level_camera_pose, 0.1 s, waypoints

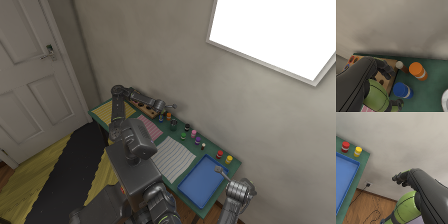R 345 821 307, 0 100 0, 83 0 56, 96, tips 15 -12 123, 21 106 124, 4 106 125, -13 107 122, -28 104 102. L -5 999 933, 1 100 0, 6 0 -100, 52, tips 15 -13 124, 24 -80 125, 7 -80 125, -10 -40 66, -22 -39 59. Base. Camera 1076, 3 72 69, 100 -5 0
R586705327500600500583500556096t500500500i500500500m500500500r500500500l500500500 L499750483501600500506500400052t500500500i500500500m500500500r500500500l500500500 B500500500

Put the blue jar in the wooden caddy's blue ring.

L499752483501600500505500400052
